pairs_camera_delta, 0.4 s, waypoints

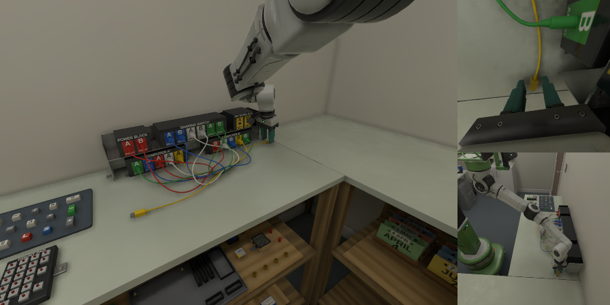R 189 -67 1003, 15 79 59, -63 -39 67, 35. Base. Camera 419, -3 -89 -45

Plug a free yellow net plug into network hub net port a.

position x=+2 y=+8 z=+5 rotation rx=+0.2 ry=+0.0 rz=+0.0 | base forward=+0 left=+0 turn_left=+0.0
